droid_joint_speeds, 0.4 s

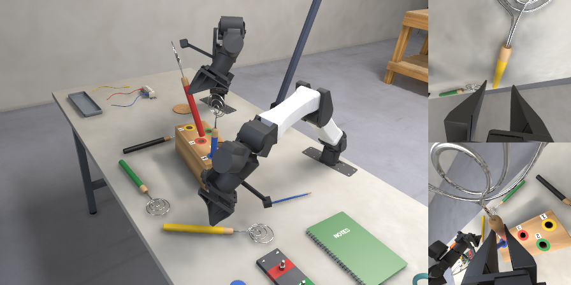R joints 48 40 28 82 119 -101, 485 -7 284, 65 0 -76, -48 -78 -41, 19. L joints 0 49 52 49 69 -43, 626 270 59, 47 -35 -81, 72 69 11, 50. Camera 1074 694 676, -60 -60 -53, -73 69 5

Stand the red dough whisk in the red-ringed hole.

[0.21, 0.07, 0.00, 0.06, 0.40, -0.35, 0.89, 0.00, 0.00, 0.00, 0.00, 0.00, 0.00, 0.33]
